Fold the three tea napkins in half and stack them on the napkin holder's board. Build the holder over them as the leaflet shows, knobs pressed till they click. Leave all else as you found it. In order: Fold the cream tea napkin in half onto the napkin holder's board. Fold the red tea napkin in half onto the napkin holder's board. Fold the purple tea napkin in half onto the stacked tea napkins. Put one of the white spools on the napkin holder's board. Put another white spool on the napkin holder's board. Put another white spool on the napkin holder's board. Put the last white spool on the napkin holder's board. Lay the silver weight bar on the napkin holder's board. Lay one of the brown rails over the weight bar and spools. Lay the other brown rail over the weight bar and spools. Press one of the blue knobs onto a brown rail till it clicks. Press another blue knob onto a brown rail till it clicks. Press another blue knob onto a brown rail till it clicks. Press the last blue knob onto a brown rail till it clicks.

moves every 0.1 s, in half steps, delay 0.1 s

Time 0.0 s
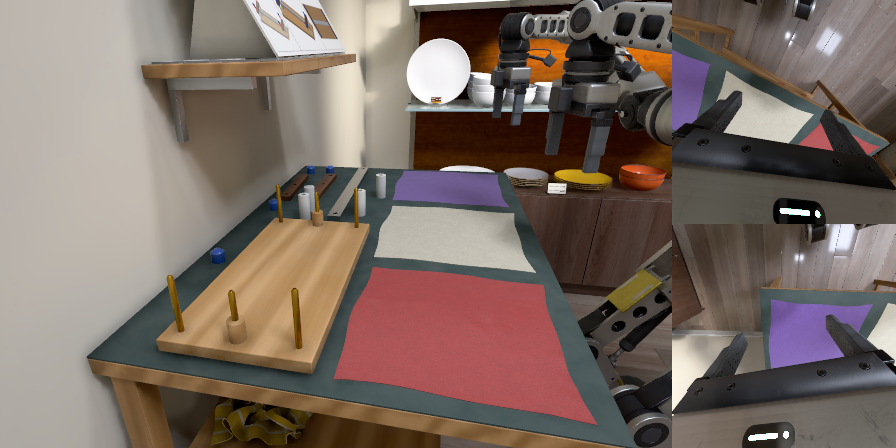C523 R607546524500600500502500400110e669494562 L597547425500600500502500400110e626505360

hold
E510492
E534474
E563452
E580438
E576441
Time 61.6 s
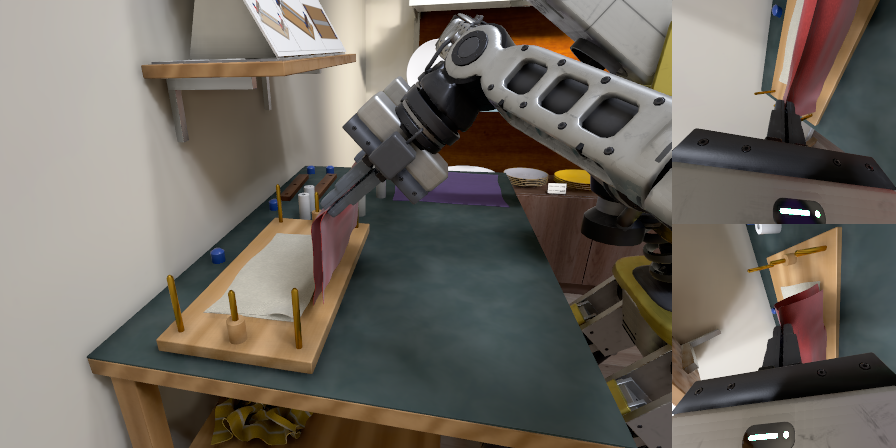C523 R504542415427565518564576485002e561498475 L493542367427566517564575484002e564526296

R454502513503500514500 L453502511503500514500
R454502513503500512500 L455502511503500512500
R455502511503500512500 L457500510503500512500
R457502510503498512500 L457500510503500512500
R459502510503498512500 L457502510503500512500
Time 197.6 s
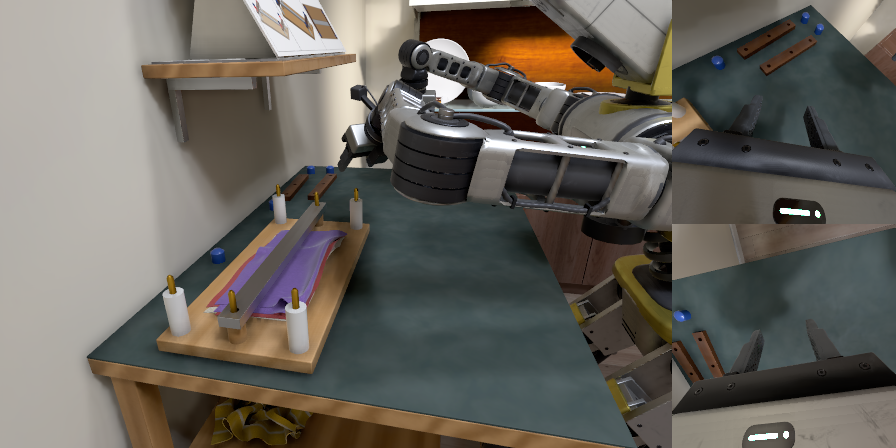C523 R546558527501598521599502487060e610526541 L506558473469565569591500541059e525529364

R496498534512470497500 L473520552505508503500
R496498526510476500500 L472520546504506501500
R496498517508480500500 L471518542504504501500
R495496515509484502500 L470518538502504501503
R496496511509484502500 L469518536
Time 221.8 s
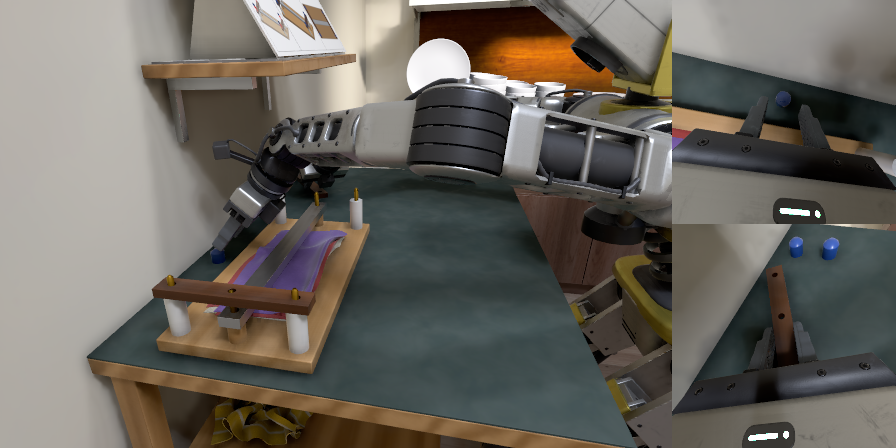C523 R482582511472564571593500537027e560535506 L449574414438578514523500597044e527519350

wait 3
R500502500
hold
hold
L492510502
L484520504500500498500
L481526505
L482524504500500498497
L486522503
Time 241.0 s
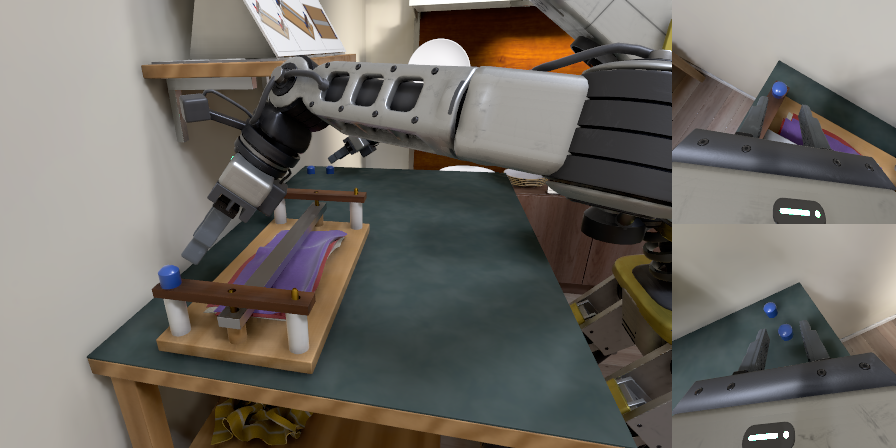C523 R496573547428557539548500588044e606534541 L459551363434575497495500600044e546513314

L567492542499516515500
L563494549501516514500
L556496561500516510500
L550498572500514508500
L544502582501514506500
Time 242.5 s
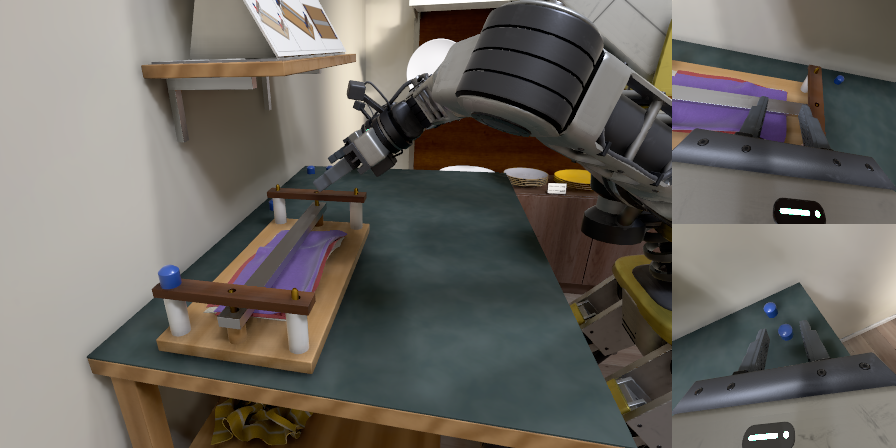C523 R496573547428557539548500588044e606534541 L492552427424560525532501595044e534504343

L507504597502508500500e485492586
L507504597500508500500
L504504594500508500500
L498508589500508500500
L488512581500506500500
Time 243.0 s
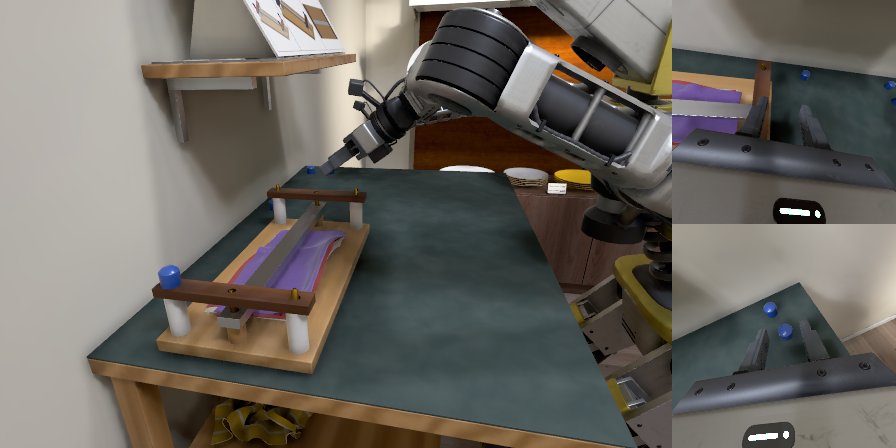C523 R496573547428557539548500588044e606534541 L493553453426561530538501592044e532504366

L473518570500504500500
L459524559502504500500
L450530551
L447532545500502500500
L448532539
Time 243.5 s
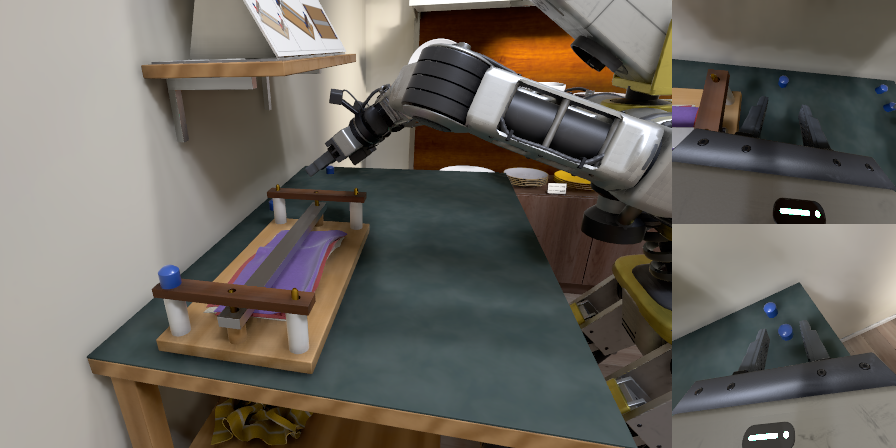C523 R496573547428557539548500588044e606534541 L483560469428561532540500591044e531513381

L448532533500502498500
L452530524
L456530514500502500500
L459530510500502500500
L461532507
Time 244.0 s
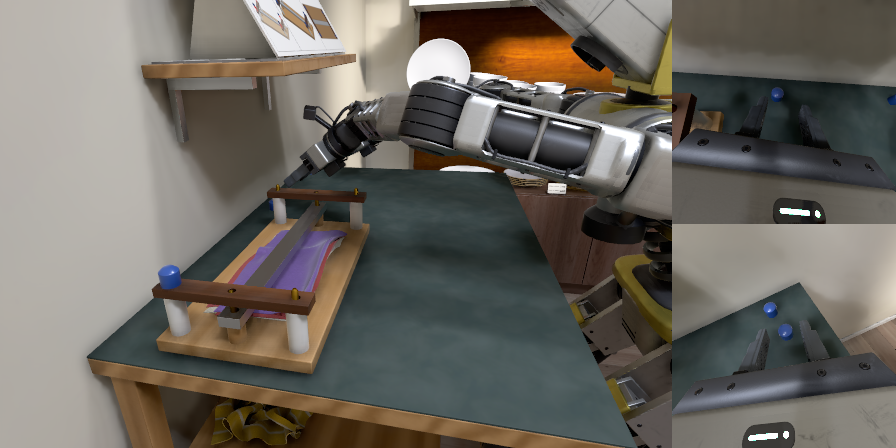C523 R496573547428557539548500588044e606534541 L471568475429562533542500591044e531523389

L461532507500502498500
L463528507
L477516506
hold
hold
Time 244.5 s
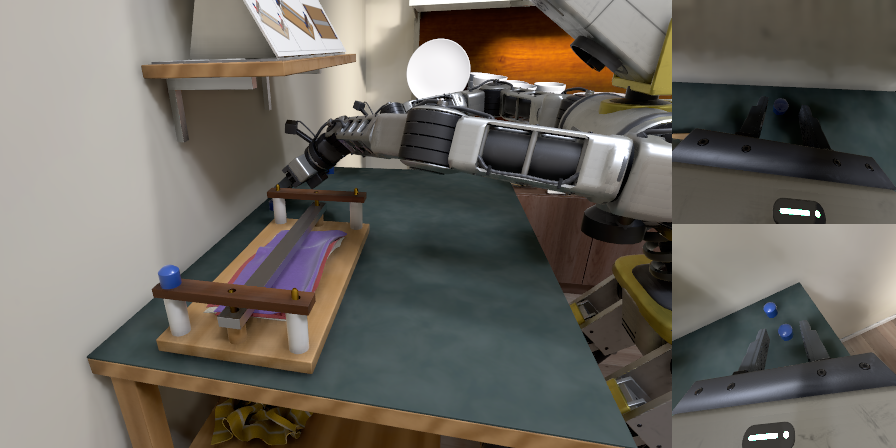C523 R496573547428557539548500588044e606534541 L464574477430563533543500590044e532529394

hold
L500500498
hold
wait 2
R495510503 L494508501
R487520505 L489518505498498500500
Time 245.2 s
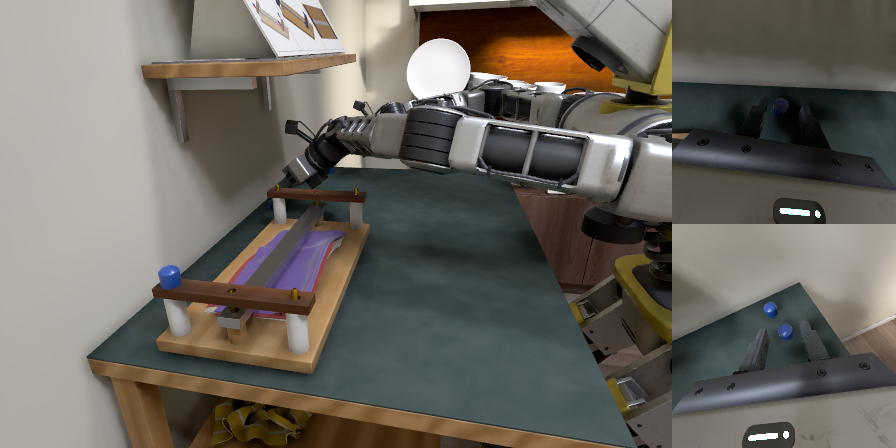C523 R495574547428557539548500588044e605534541 L463574477430563533543500590044e532529394

R485526506 L487524505
R485522506500500500497 L489520505500498500497
R487518507 L488518503
R489518505500500500495 L491518504500500502497
R491516504 L490516502
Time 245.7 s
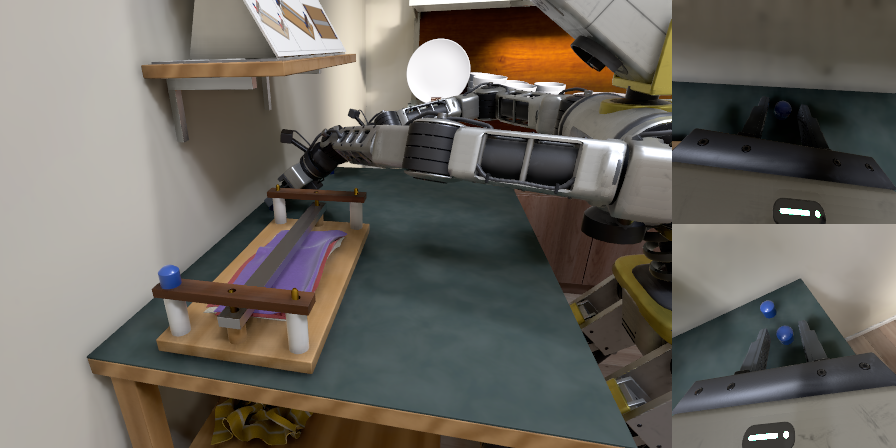C523 R492580549428557539548500588038e601536540 L460580478429563532541500591038e534534398

R495512503 L492512502500500500500
R497508503
L500502502
hold
hold
R500498500500500500462 L500500500500500500462
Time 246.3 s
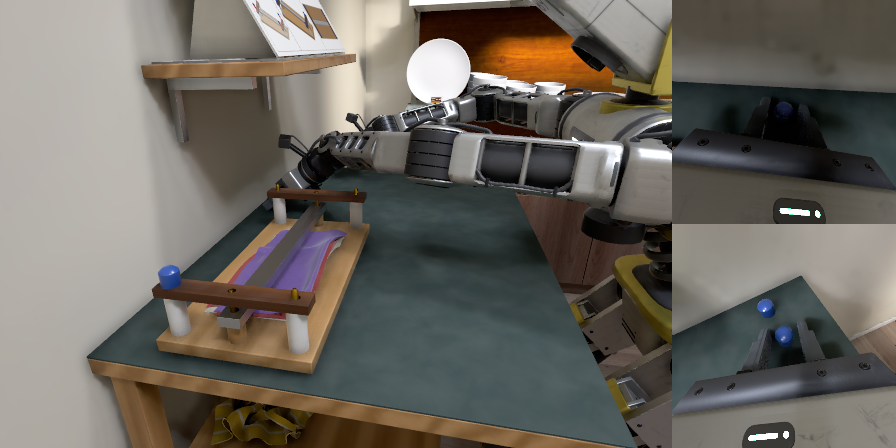C523 R491581550428557539548500588038e600537540 L459581478429563532541500591038e535536399

hold
hold
hold
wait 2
R501490498 L507486496
R504478493500498500500 L517472494e490466482
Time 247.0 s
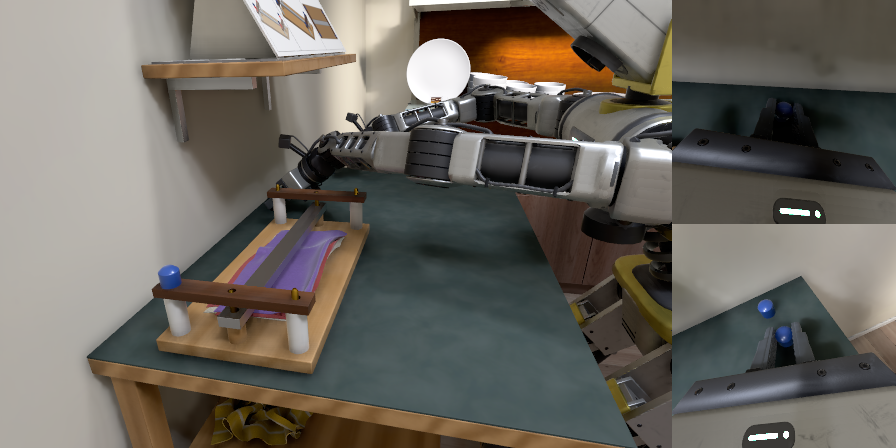C523 R491581550428557539548500588022e601537540 L459581478429563532541500591023e534535399

R504472491 L523462493
R504474491500498500500 L527464494
R503474487 L533462490
R506474480500496500500 L542460488500498500500
R504476474 L550456484
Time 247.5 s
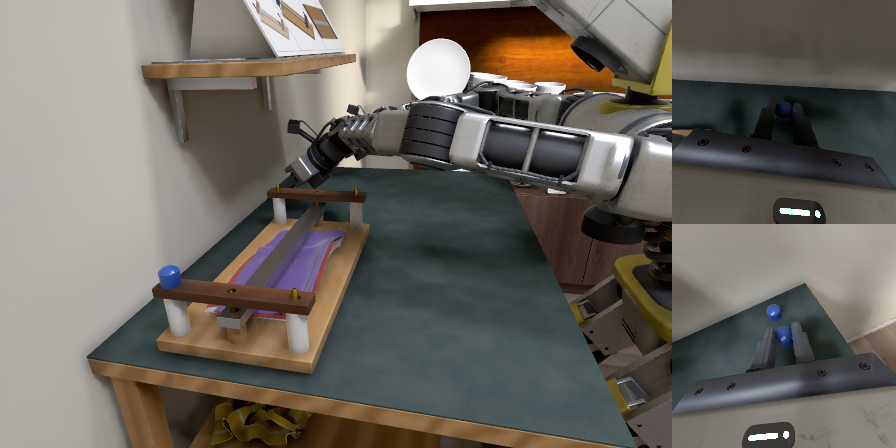C523 R492574547427557538546500589022e602534540 L467571476429563532541500591023e532524391

R503476470500496500500 L554456483
R502476465500496500500 L554458477500498500500
R501478461500494500500 L555460471e502452465
R497478451500492500500 L554460460500496498500e504450458
R493478446500490500500 L554462450500496498500
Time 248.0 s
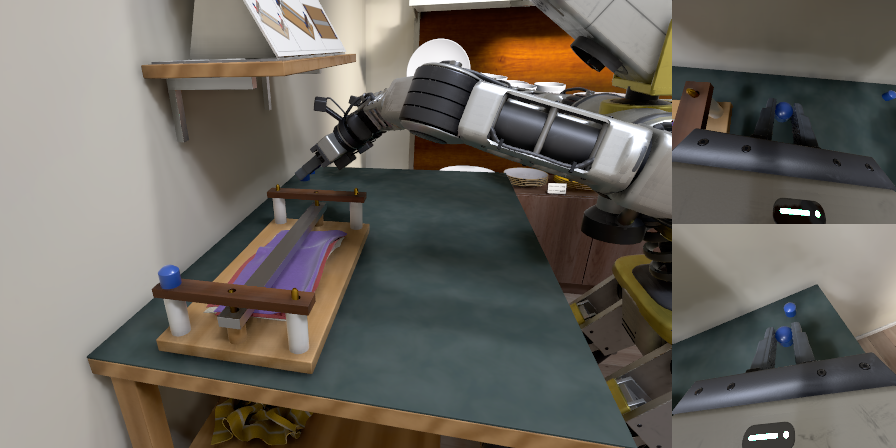C523 R492568537425557534542500591022e602533540 L481560470428562531540500592023e531512381

R491480443500490500500 L552466442500496500500
R490480441500490500500e482482492 L547470438500496500500
R487482437500490500500 L534478428500494498500
R484484434500488500500 L519484417500494498500
R481488430500488500500 L509492409500494498500
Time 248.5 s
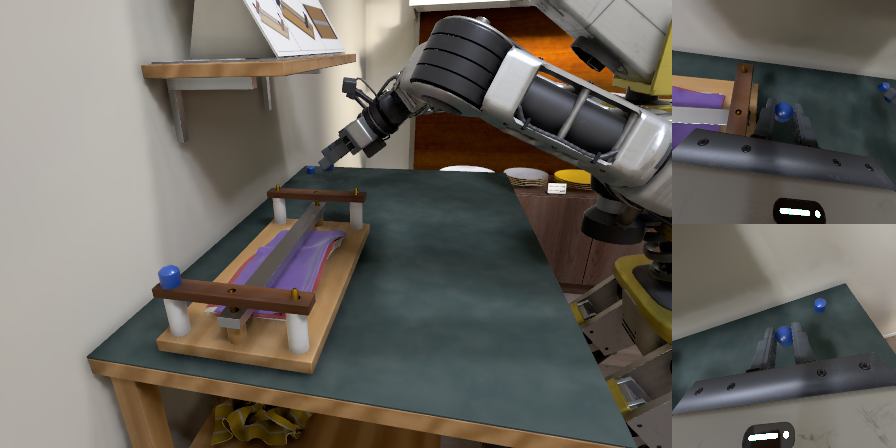C523 R490563521423557527533500594022e596529538 L493552452427563528536500593023e532503364

R481488428500488500500 L504496404498492500500
R481488428500488500500 L499498402498492500500e513492415
R479488429500486500500 L499496402500494500500e520494409
R479488429500486500500 L501496401500494498500
R481488428500488500500 L500498403500492498500
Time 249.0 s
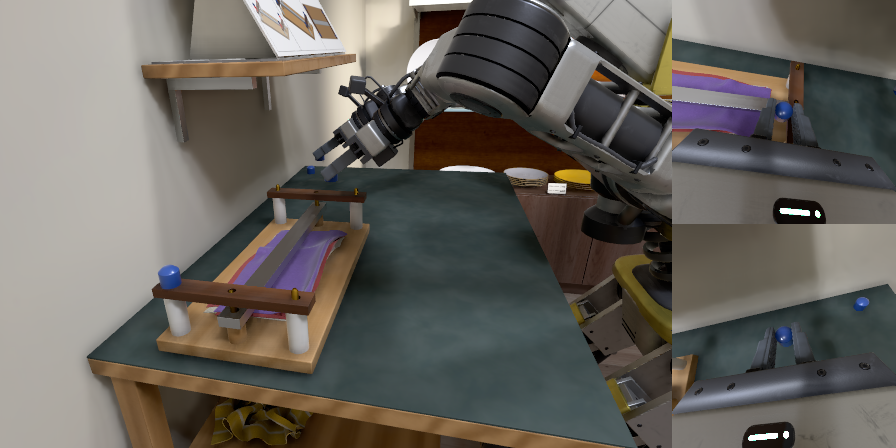C523 R484559502420557518521500598022e587527533 L494550427426562524531500595023e536502340

R481490430500488500500 L498498404500492500500
R479490429500488500500 L493498403500492500500
R477492429500488500500 L491500401498492500500
R477494427500488500500 L489502402498492500500
R479494429500486500500 L488502404500492500500e550528424
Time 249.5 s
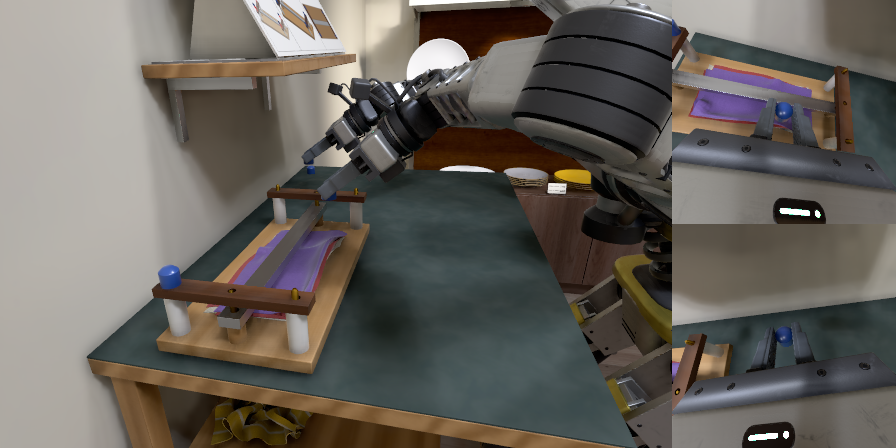C523 R478557483419557509511500599022e576526525 L493550400424563518524501597023e545509317

R479494429500486500500 L486500405500492500500
R477494429500488500500e467488463 L486500405500492500500
R477494427500488500500 L485502403500490500500
R480494431500488500500 L486502407500490500500
R480494435498488500500 L488504413500492500500
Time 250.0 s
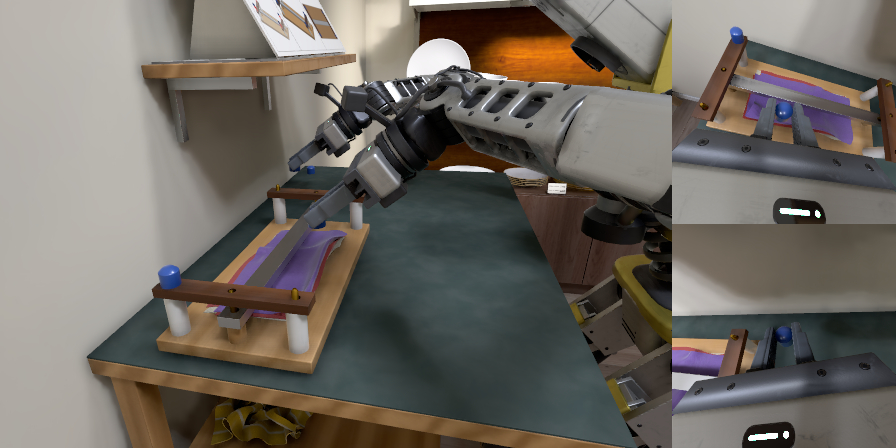C523 R472555463418558499499500600022e567524515 L489550374423563512516500599023e560520300

R483496444498490500500 L488508425500494498500
R487498454500492500500 L489510437498496500500
R489500462500494502500 L490512449498496500500
R490502465500496502500 L491512455500496500500
R490502467500496500500 L492512457500496500500
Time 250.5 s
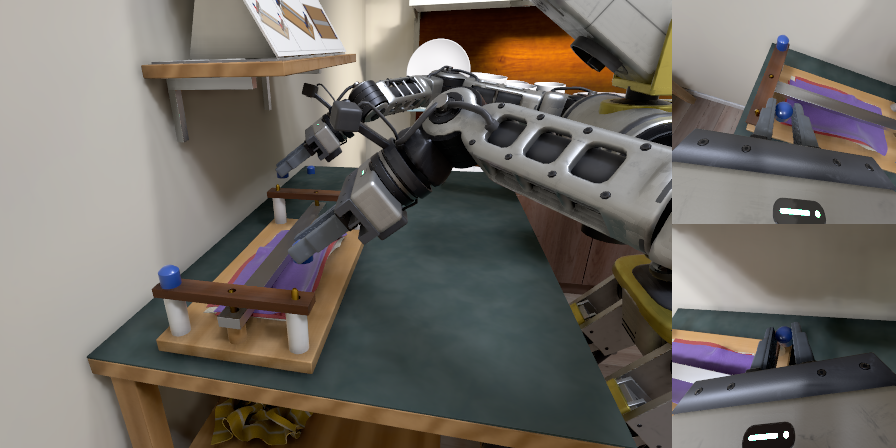C523 R468555450418557493491500600022e562524507 L486553357423563509511501599023e570530293

R492502467500496500500 L492512459500496500500
R495500481 L494508475
R499500494500498500500
L500500500
hold
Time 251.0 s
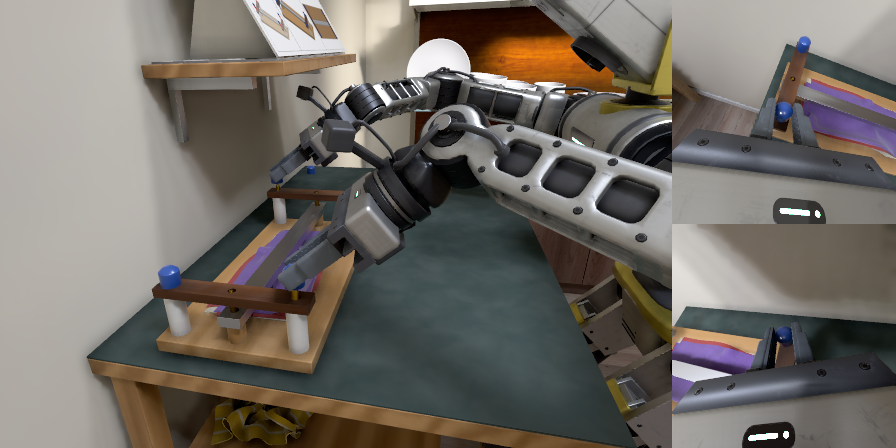C523 R467555445419557491488500599022e560524504 L484555350423563507510500600023e573533291

hold
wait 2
L500502500
L500504502
L500504502
L500504502
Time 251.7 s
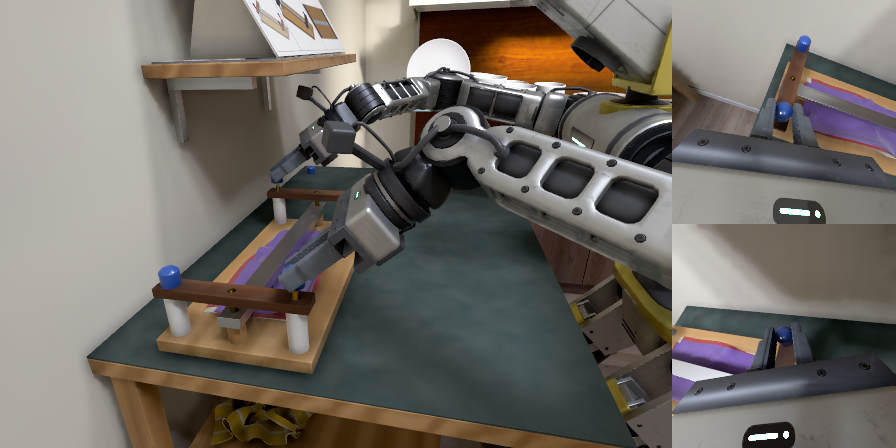C523 R467555445419557491488500599022e560524504 L484556350423563507509500600023e573533291

L500506500
L500508500
L502506500
L500506500
L500506500
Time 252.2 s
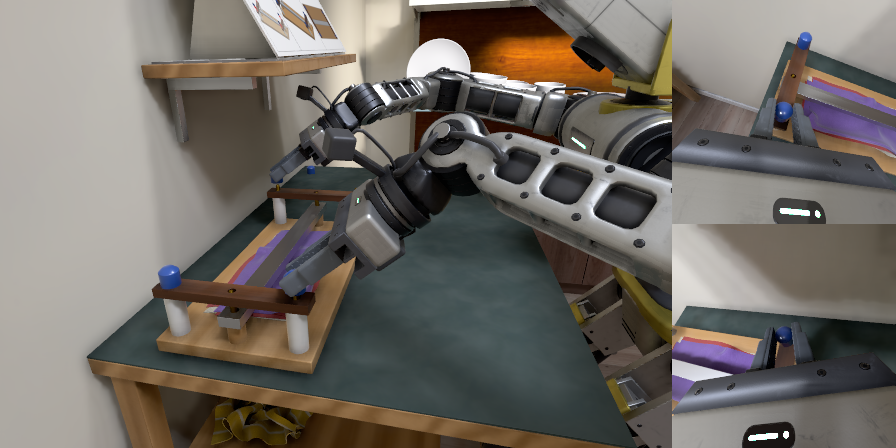C523 R467555445419557491488500599022e560524504 L484557350422563507509501600023e573533291

L500508500
L500506500
L500506500
L500506500
L502506500
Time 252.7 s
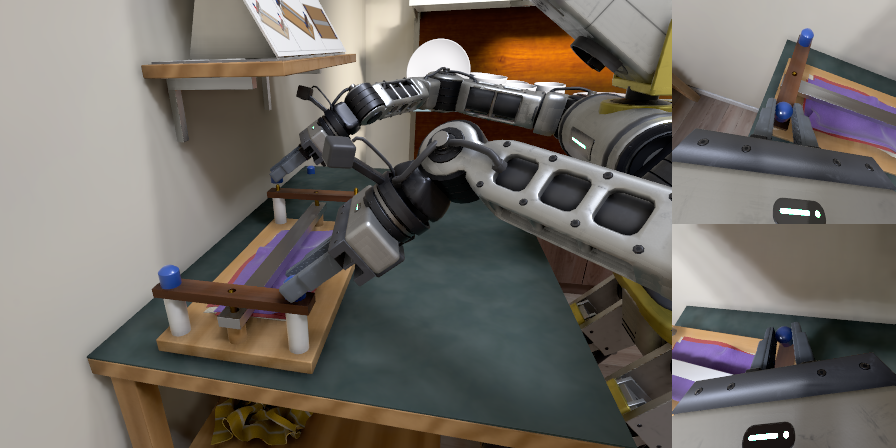C523 R467555445419557491488500599022e560524504 L484559350423563507509500600023e573533291

hold
L500504500
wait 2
L500508500
L500512500
L502518500
L502524500
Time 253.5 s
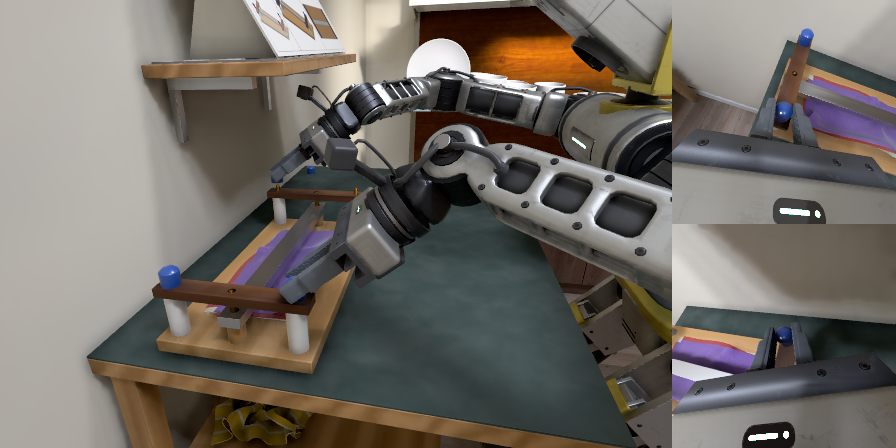C523 R467555445419557491488500599022e560524504 L484559350422562507509501600023e573534291

L500526500
L502528501
L502530501
hold
hold
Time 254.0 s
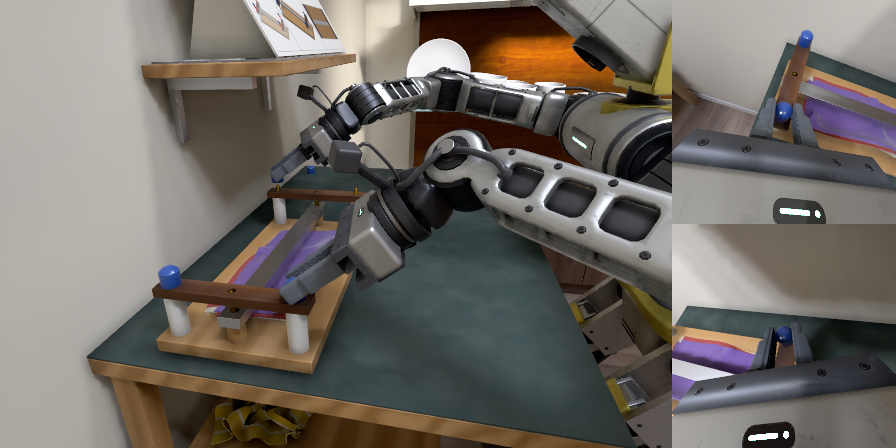C523 R467555445419557490488500599022e560524504 L484559350420560507509501600023e574534291

L502532501
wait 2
L500526502
L500520502
L500516502
L500512502
hold
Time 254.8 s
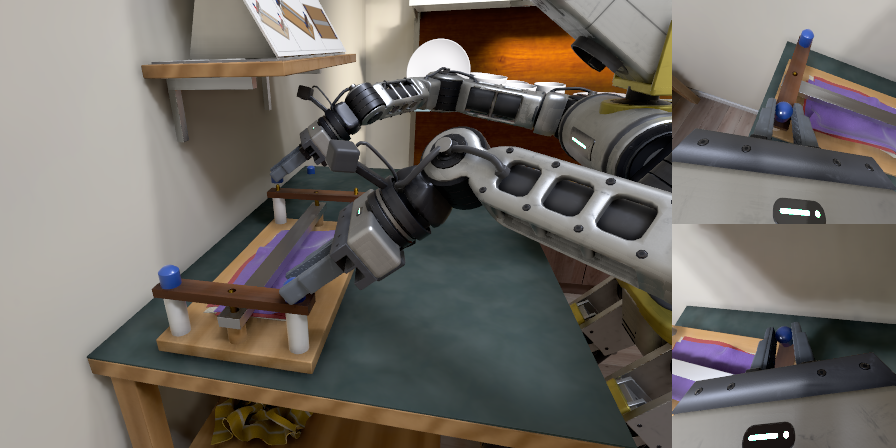C523 R467555445419557491488500599022e560524504 L484559350421561507509501600023e573534291

hold
L500506502
L500500502
L500496502
L500494502
L500492502
hold
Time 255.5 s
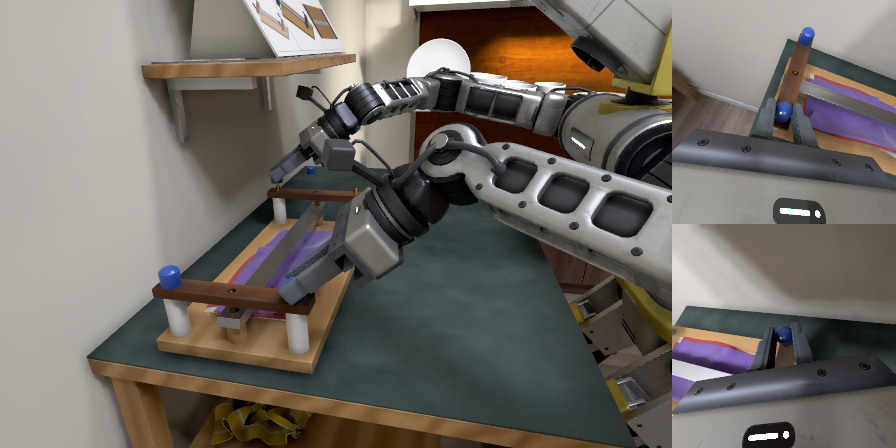C523 R467555445419557491488500599022e560524504 L484559350423563507509501600023e573533291

hold
L500496502500500502511
L500498502500500502517
L502498501
L503502497500500498503
L509490496
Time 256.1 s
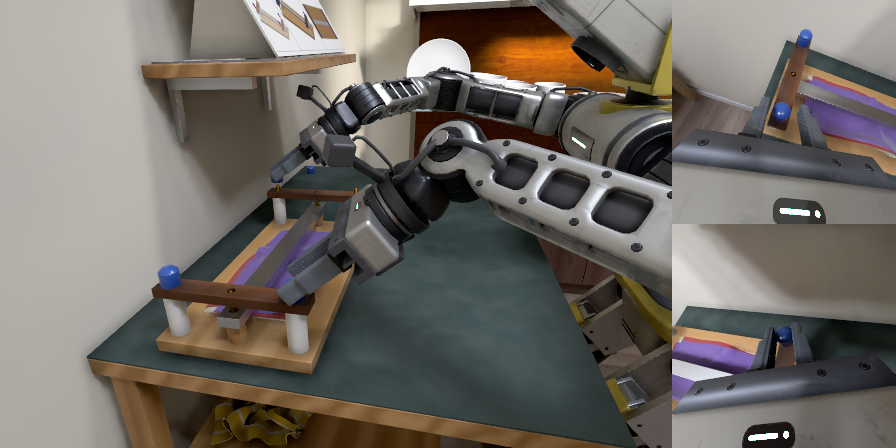C523 R467555445419557491488500599022e560524504 L484559350422563507509500600043e573533291

L516476496
L520470497
L521472493500500500507
L522474489499504496500
L527476483500510490505
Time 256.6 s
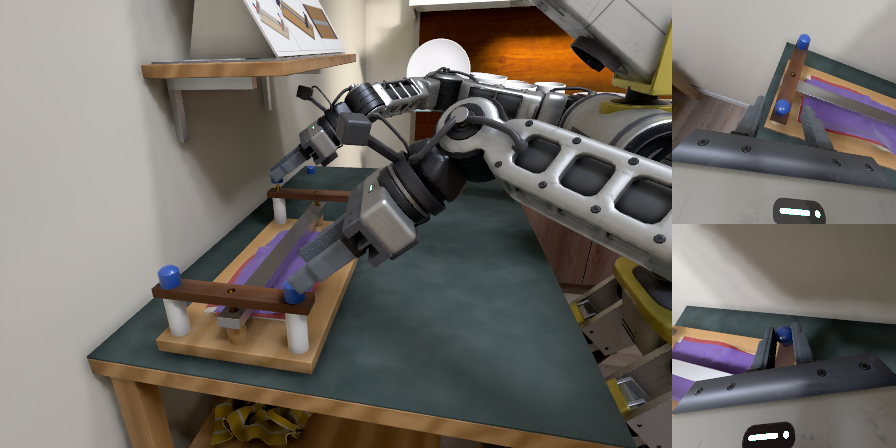C523 R467555445419557490488500599022e560524504 L489552349423563507510500600050e576535290

L527474475499512486500
L528474473499512486505
L530474472499512486500
L528476473497512486500
L518486481498508492500
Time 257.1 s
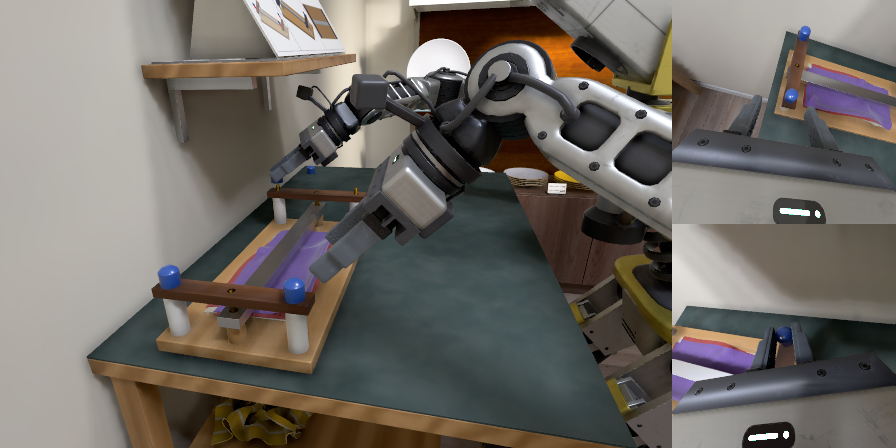C523 R467555445419557490488500599022e560524504 L497545342432572515521500598060e580538289

L507496494
L500500500
hold
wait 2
R500502500
R500504500
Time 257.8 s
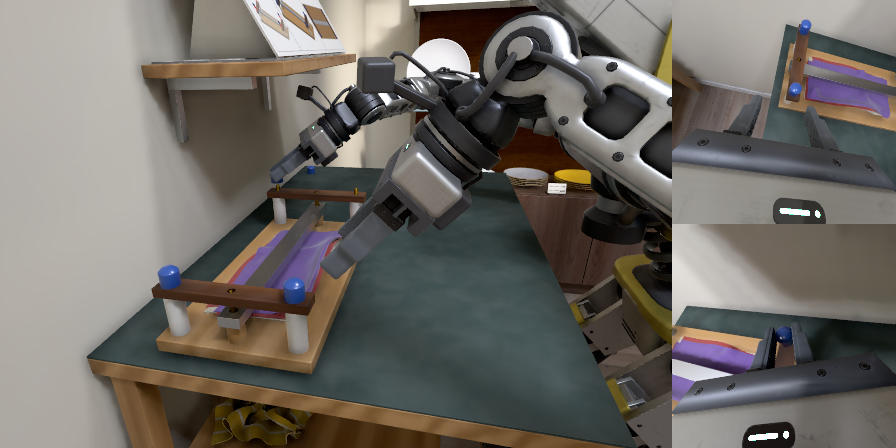C523 R467555445419557491488500599022e560524504 L498544341434574516523500597060e581538289

R500506500
R500506500
R500506500
R500506500
R500508500
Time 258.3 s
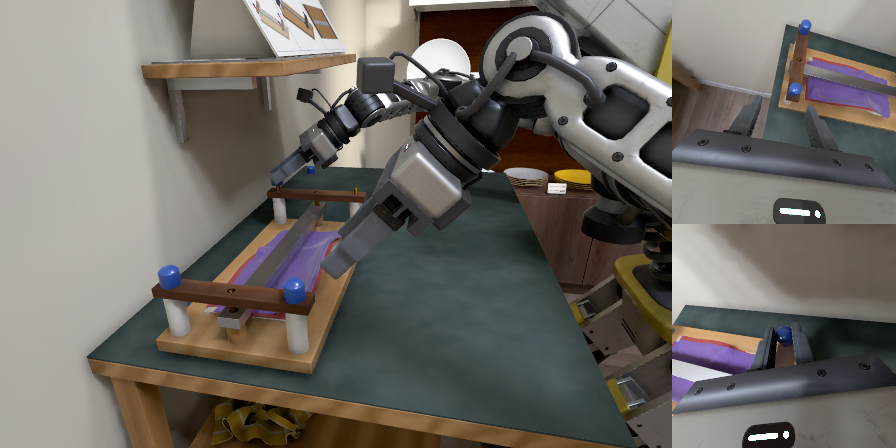C523 R467557445419557491488500599022e560525504 L498544341434574516523500597060e581538289

R500508500
R500508500
R500508500
R500508500
R500508500
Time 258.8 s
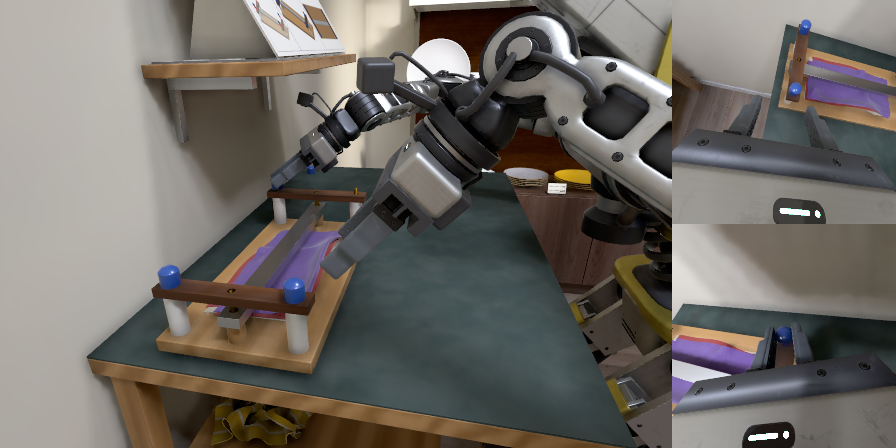C523 R467559445419557491488500599022e560526504 L498544341434574516523500597060e581538289

hold
R500504500
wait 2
R500508500
R500512500
R500518500
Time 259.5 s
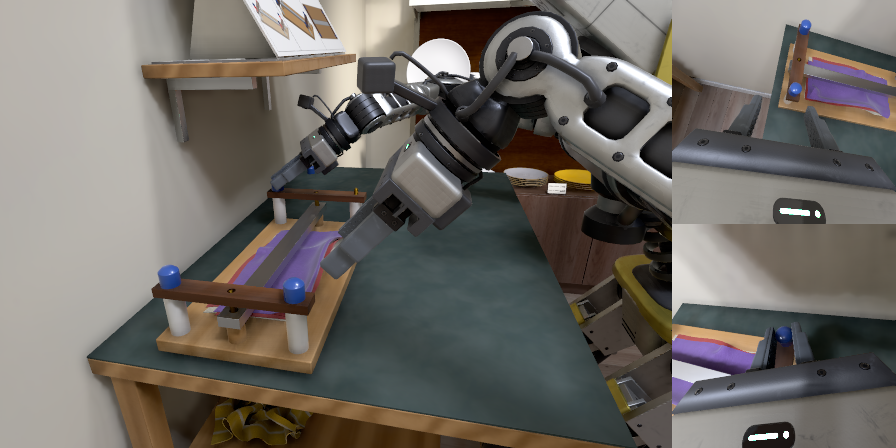C523 R467559445418557490488500599022e560527504 L498544341434574516523500597060e581538289

R500524500
R500528500
R500532500
R498532500 L498502500500500498500
R500534500
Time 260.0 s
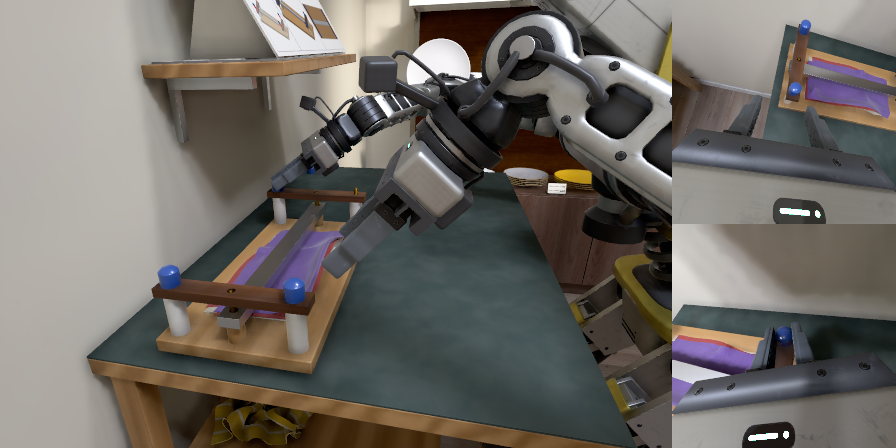C523 R467559445417555490488500599023e560527505 L499544341434574516523500597060e581538289

hold
hold
R498530500
R498524500
R498520500
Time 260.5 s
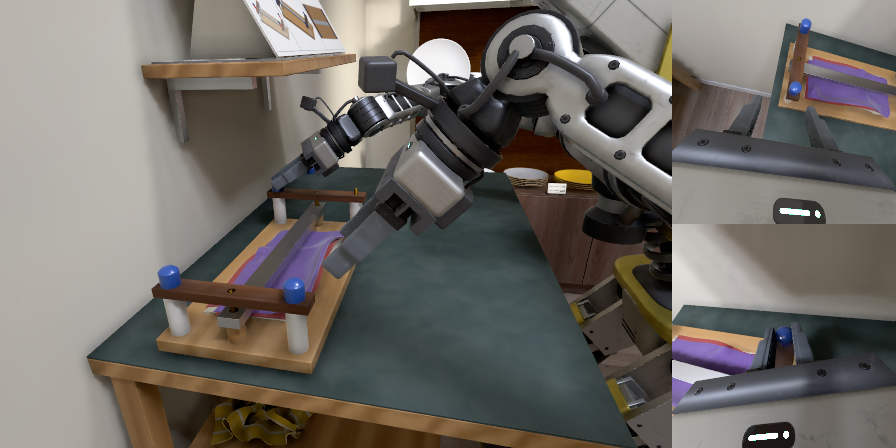C523 R467559445417555490488500599023e560527505 L499544341435574516523500597060e581538289

R498518500
R498516500
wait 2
R498510500
R498504500
R498500500
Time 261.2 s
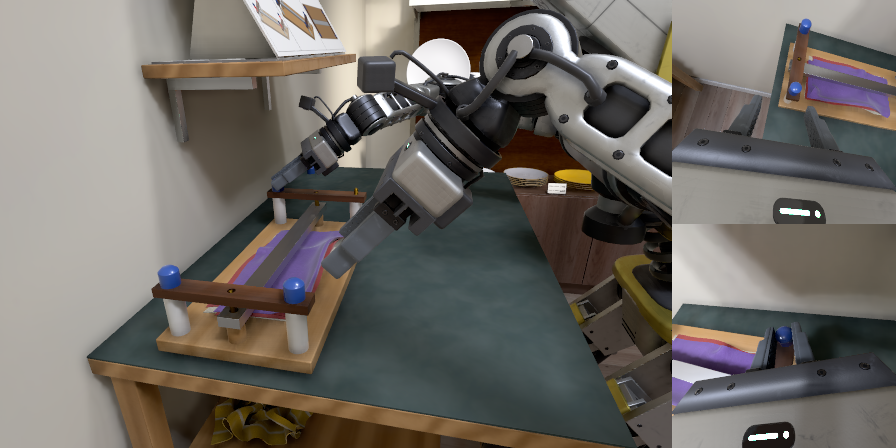C523 R467559445418556490488500599023e560527504 L498544341435574516523500597060e581538289

R498496500
R498494500
hold
hold
R498496500498500500513
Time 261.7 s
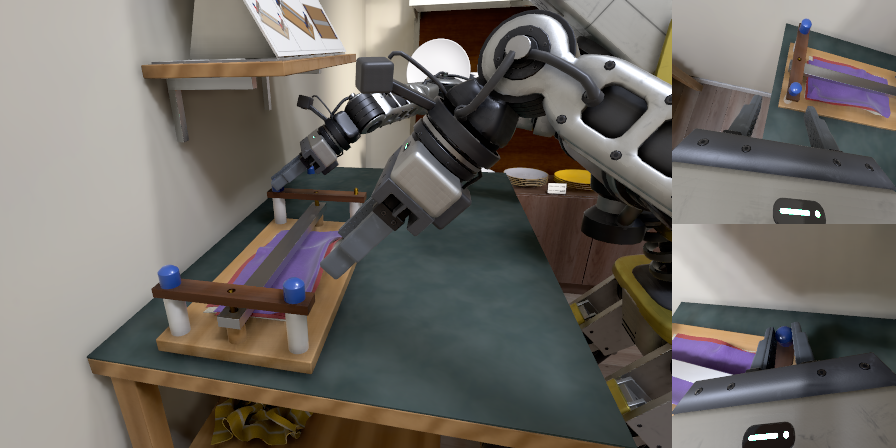C523 R467559445419558491488500599022e560526504 L498544341435574516523500597060e580538289

R498498500498500500520
hold
R502502500
R515496503
R530492505500500500503
